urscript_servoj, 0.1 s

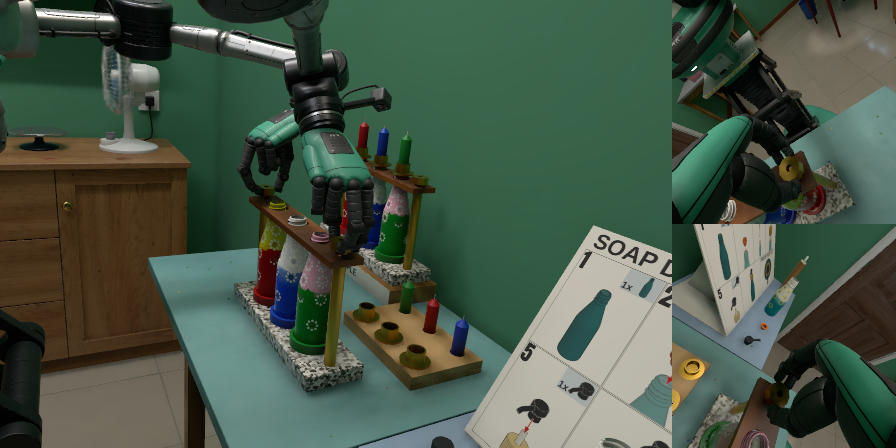R joints 113 18 -118 88 93 -104 154, 494 -132 213, 0 -1 -100, -2 -100 1, 26, tips 15 25 124, 24 66 125, 6 65 124, -10 42 56, -22 42 51. L joints 100 21 -104 60 124 -110 -137, 487 136 213, 1 1 -100, 100 5 1, 26, tips 16 -26 125, 24 -67 125, 6 -66 125, -11 -43 56, -22 -42 51. Torso joints 289. Base. Camera 184 -679 435, 46 83 -31, 89 -45 9
servoj([1.9776, 0.3195, -2.0526, 1.5308, 1.6273, -1.8129, 2.6853]) # right
rq_move(187) # right
set_thumb([0.015, 0.025, 0.124]) # right
set_index([0.024, 0.066, 0.125]) # right
set_middle([0.006, 0.065, 0.124]) # right
set_ring([-0.010, 0.042, 0.056]) # right
set_little([-0.022, 0.042, 0.051]) # right
servoj([1.7419, 0.3737, -1.8146, 1.0518, 2.1712, -1.9179, -2.3872]) # left
rq_move(187) # left
set_thumb([0.016, -0.026, 0.125]) # left
set_index([0.024, -0.067, 0.125]) # left
set_middle([0.006, -0.066, 0.125]) # left
set_ring([-0.011, -0.043, 0.056]) # left
set_little([-0.022, -0.042, 0.051]) # left
set_torso([0.289])
set_base([0.000, 0.000, 0.0000])

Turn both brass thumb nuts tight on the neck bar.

servoj([2.0222, 0.4019, -2.0749, 1.7214, 1.4465, -1.6832, 2.4387]) # right
rq_move(174) # right
set_thumb([0.015, 0.021, 0.124]) # right
set_index([0.024, 0.071, 0.125]) # right
set_middle([0.006, 0.070, 0.124]) # right
set_ring([-0.011, 0.041, 0.057]) # right
set_little([-0.021, 0.042, 0.052]) # right
servoj([1.7248, 0.4814, -1.7899, 1.1144, 2.2689, -1.7611, -2.0711]) # left
rq_move(171) # left
set_thumb([0.016, -0.021, 0.124]) # left
set_index([0.024, -0.071, 0.125]) # left
set_middle([0.006, -0.071, 0.125]) # left
set_ring([-0.010, -0.042, 0.056]) # left
set_torso([0.294])
